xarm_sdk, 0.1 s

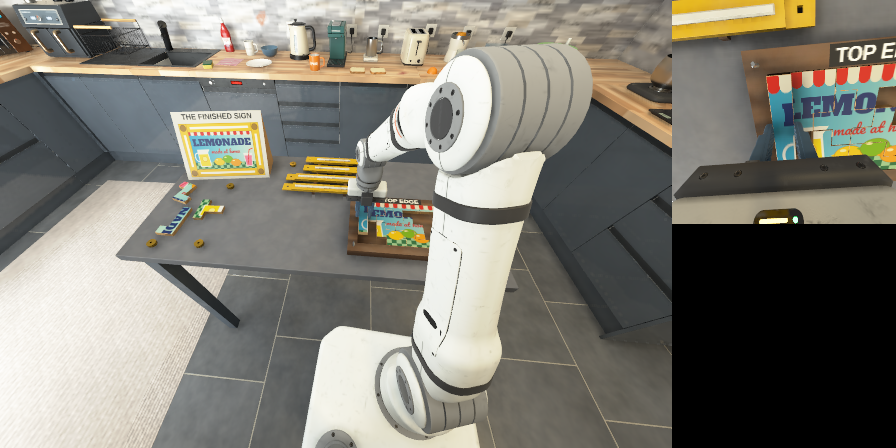R 503 148 51, 0 0 -100, 7 -100 0, 28. Base. Head 9 50. Camera -1 162 594, 63 10 -77, 15 -99 0
arm.set_servo_cartesian([503.0, 148.4, 51.3, -179.9, 0.1, 3.8])
arm.set_gripper_position(217)
base.move(0.0, 0.0, 0.0)
head.move(8.8, 50.4)

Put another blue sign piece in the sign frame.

arm.set_servo_cartesian([503.1, 148.4, 46.9, -179.9, 0.2, 3.8])
arm.set_gripper_position(0)
